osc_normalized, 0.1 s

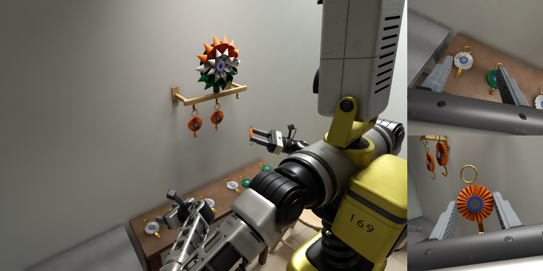R 451 -126 296, 66 70 27, 71 -70 8, 54. L 410 319 139, 79 22 -57, 26 -96 0, 68. Camera -160 530 801, 72 -47 -50, -55 -83 -1

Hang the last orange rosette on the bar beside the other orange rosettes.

[-0.001, 0.037, 0.089, 0.035, -0.036, -0.105, 0.10, 0.000, 0.000, 0.000, 0.000, 0.000, 0.000, -0.24]
